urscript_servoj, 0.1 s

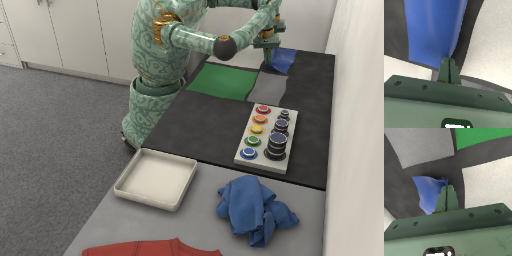R joints 116 26 -82 102 -138 119 -56, 598 -88 808, 20 -1 -98, -98 0 -20, 2. L joints 106 25 -70 102 123 -133 31, 598 92 806, 20 1 -98, -98 0 -20, 2. Torso joints 83. Base. Camera 760 -1578 1553, -27 75 -61, 94 33 0
servoj([2.0179, 0.4590, -1.4237, 1.7755, -2.4151, 2.0726, -0.9700]) # right
rq_move(251) # right
servoj([1.8518, 0.4373, -1.2194, 1.7855, 2.1536, -2.3148, 0.5353]) # left
rq_move(251) # left
set_torso([0.083])
set_base([0.000, 0.000, 0.0000])

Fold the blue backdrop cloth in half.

servoj([2.0045, 0.4695, -1.4230, 1.8096, -2.4264, 2.0661, -0.9442]) # right
rq_move(255) # right
servoj([1.8362, 0.4490, -1.2200, 1.8224, 2.1324, -2.3027, 0.5486]) # left
rq_move(255) # left
set_base([0.000, 0.000, 0.0001])
